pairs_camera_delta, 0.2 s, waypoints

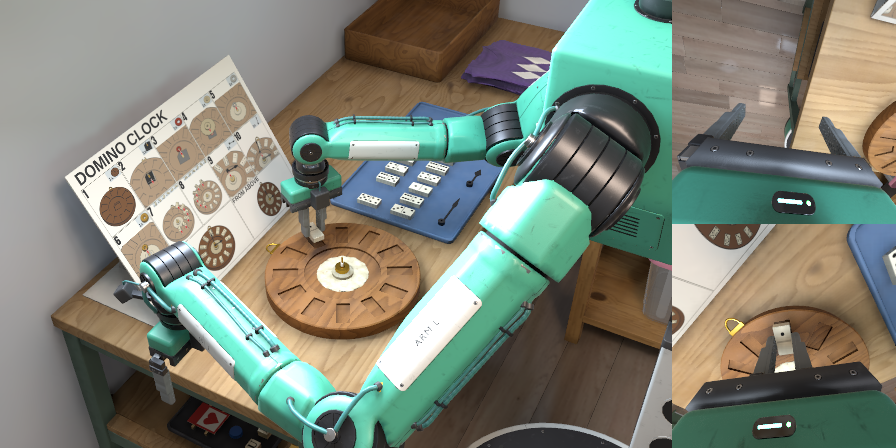R -46 6 1705, 2 77 64, 86 -33 38, 23. L -227 228 1351, 2 77 64, 49 -56 66, 110. Base. Camera 1155, -2 -77 -64

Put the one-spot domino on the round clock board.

R: position x=+2 y=+6 z=+4 grip=-10 | L: position x=+0 y=+0 z=+0 rotation rx=+0.0 ry=-0.1 rz=+0.1 | base forward=+0 left=+0 turn_left=+0.0
